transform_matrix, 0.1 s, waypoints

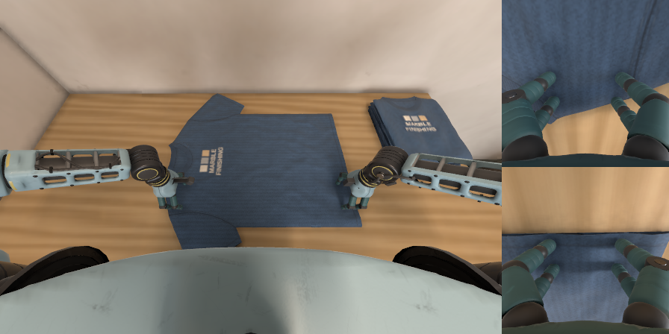R 336 -335 17, 0 0 -100, -100 0 0, 72, tips 19 -44 131, 19 44 131, -19 44 131, -19 -44 131. L 336 257 20, -1 0 -100, -100 0 1, 72, tips 19 44 131, 19 -44 131, -19 -44 131, -19 44 131. Base. Head 0 62. Camera 117 0 635, 47 0 -88, 0 -100 0
right matrix: -0.004 -1.000 0.003 0.336 -1.000 0.004 0.003 -0.335 -0.003 -0.003 -1.000 0.017; gripper: 0.072; thumb: 0.019 -0.044 0.131; index: 0.019 0.044 0.131; middle: -0.019 0.044 0.131; ring: -0.019 -0.044 0.131
left matrix: 0.002 -1.000 -0.005 0.336 -1.000 -0.002 -0.001 0.257 0.001 0.005 -1.000 0.020; gripper: 0.072; thumb: 0.019 0.044 0.131; index: 0.019 -0.044 0.131; middle: -0.019 -0.044 0.131; ring: -0.019 0.044 0.131
base: 0.000 0.000 0.000
head: 0.000 1.081

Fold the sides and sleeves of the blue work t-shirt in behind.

right matrix: -0.004 -1.000 0.004 0.336 -1.000 0.004 0.003 -0.335 -0.003 -0.004 -1.000 0.014; thumb: 0.019 -0.044 0.130; index: 0.019 0.045 0.131; middle: -0.019 0.045 0.131; ring: -0.019 -0.045 0.131
left matrix: 0.002 -1.000 -0.005 0.335 -1.000 -0.002 -0.001 0.257 0.001 0.005 -1.000 0.017; thumb: 0.019 0.045 0.131; index: 0.019 -0.044 0.130; middle: -0.019 -0.044 0.130; ring: -0.019 0.044 0.130
head: -0.002 1.079
